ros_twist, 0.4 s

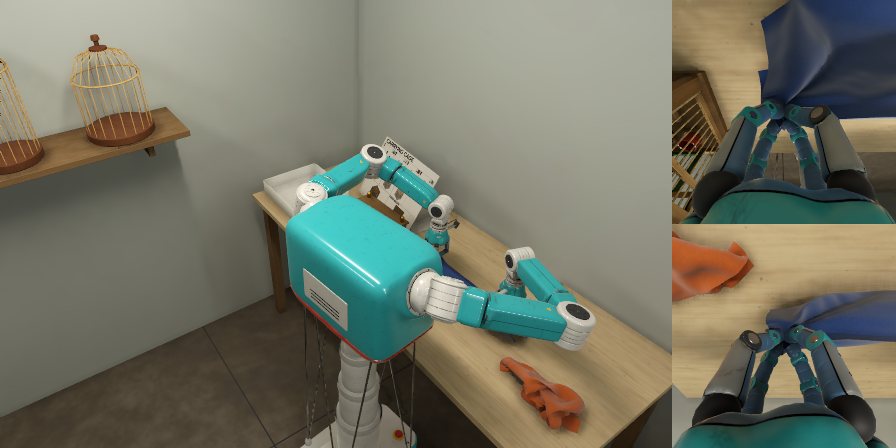R 412 -258 154, 1 -1 -100, 78 62 1, 4, tips 0 -8 124, 8 0 123, 0 9 124, -8 0 124. L 442 76 155, -1 0 -100, 62 -79 0, 5, tips 0 9 123, 8 0 123, 0 -9 123, -8 0 123. Base. Camera -733 -811 1353, 51 63 -59, 77 -64 -2

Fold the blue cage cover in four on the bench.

right_twist: {linear: {x: -0.007, y: 0.001, z: -0.001}, angular: {x: 0.00, y: 0.00, z: 0.00}}
right_gripper: {position: 0.000}
right_thumb: {thumb_x: 0.000, thumb_y: 0.000, thumb_z: 0.000}
right_index: {index_x: 0.000, index_y: 0.000, index_z: 0.000}
right_middle: {middle_x: 0.000, middle_y: 0.000, middle_z: 0.000}
right_ring: {ring_x: 0.000, ring_y: 0.000, ring_z: 0.000}
left_twist: {linear: {x: -0.011, y: 0.000, z: -0.003}, angular: {x: 0.00, y: 0.00, z: 0.00}}
left_gripper: {position: 0.000}
left_thumb: {thumb_x: 0.000, thumb_y: 0.000, thumb_z: 0.000}
left_index: {index_x: 0.000, index_y: 0.000, index_z: 0.000}
left_middle: {middle_x: 0.000, middle_y: 0.000, middle_z: 0.000}
left_ring: {ring_x: 0.000, ring_y: 0.000, ring_z: 0.000}
cmd_vel: {linear: {x: 0.000, y: 0.000}, angular: {z: 0.000}}
